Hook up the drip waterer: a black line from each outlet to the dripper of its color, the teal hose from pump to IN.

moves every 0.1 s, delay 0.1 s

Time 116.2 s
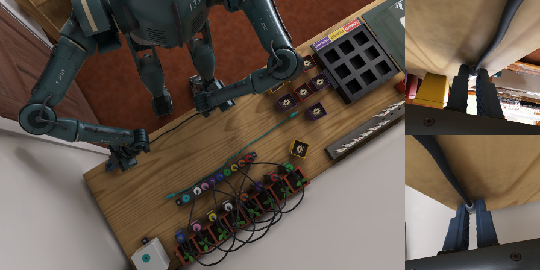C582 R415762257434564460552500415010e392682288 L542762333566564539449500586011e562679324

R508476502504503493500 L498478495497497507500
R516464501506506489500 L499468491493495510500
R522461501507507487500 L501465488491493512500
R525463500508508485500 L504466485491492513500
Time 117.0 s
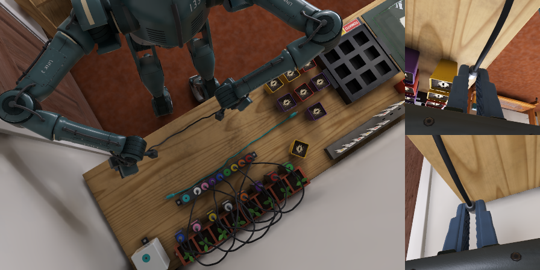C582 R432737257457588483536500407009e387671291 L544739323536588531434500576011e582662340

R532474497506508483500 L512474480489492511500
R533475496505508483500 L513475479488492511500
R533477496504508483500 L513477479488493511500
R533478496504508483500 L514478479488493511500
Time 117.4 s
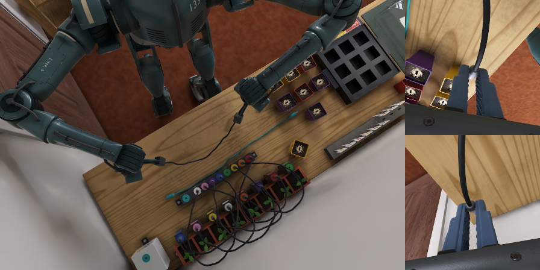C582 R446725256479598495525500403009e389668290 L549728314517597518427500568011e593658353

R534478497504508483500e506495498 L515479479488492511500
R534479497503508482500e506495498 L516479479487492510500
R535479497502508482500 L516479479486492510500
R534481497502508482500 L515481479486493509500
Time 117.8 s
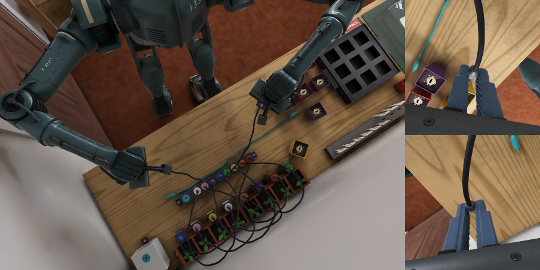C582 R460716254504600501513500401009e392666289 L555719305500600501419500559011e599659364

R534483497501508483500 L515482478486493509500
R535484497500508483500 L516482478486492509500e507503518
R536484498500508482500 L516482478486492509500
R536486498500508481500 L516483478486492508500
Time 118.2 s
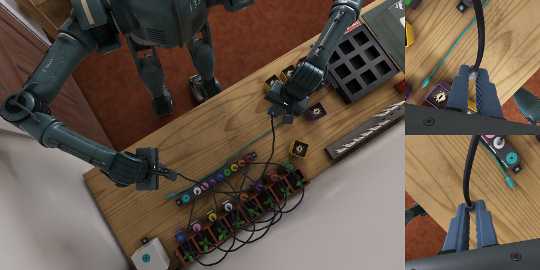C582 R476708253530596500501500400009e394667288 L562711296488597479413500549011e604661373

R536489499499508482500e501503499 L515485478485493507500
R540490499498509483500 L515487477485492507500
R544491500498510484500 L516487476485492507500
R550496500498512488500 L518489472486490506500
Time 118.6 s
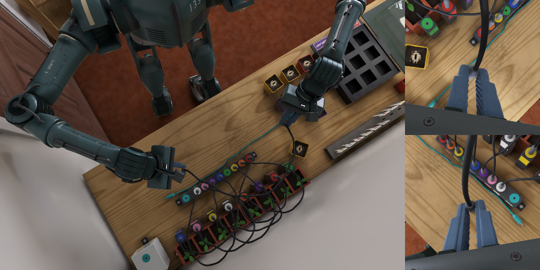C582 R492703253553585494488500401009e396669287 L569705286481589458408499539011e606664379

R553502500498515491500e530495491 L519491467487488504500
R551514500498515494500e533495491 L519498462490486503500e496498487
R545527499498515496500 L519507460493484502500
R536539498499514497500 L517521462496483501500
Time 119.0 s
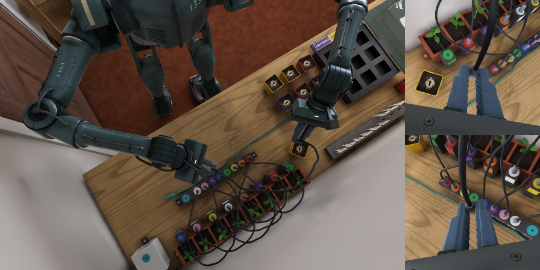C582 R514706253560578480468500405009e407668284 L577703272486579440402499522011e606666378

R528547498499512499500 L515535467497484500500
R520552498499511500500 L512544475498485500500
R515554498500510500500e523519496 L509548481499486500500e493509479
R510549498500508500500e517518498 L505547488500489500500
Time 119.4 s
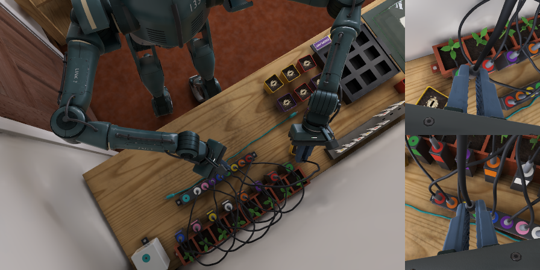C582 R525726252556577469452500412009e420674281 L583718259500576436400499499011e604668368

R506542498500506500500 L503540492501492500500
R503533499500504500500 L502531496
R502523499 L502522497500498500500
R501511499 L501512499
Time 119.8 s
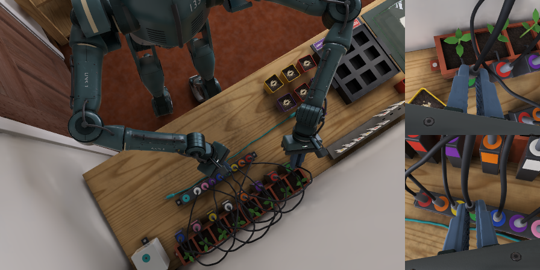C582 R528743251554577465445501416009e426682280 L585733256507577436401500489011e601673362

R500504500
hold
hold
hold
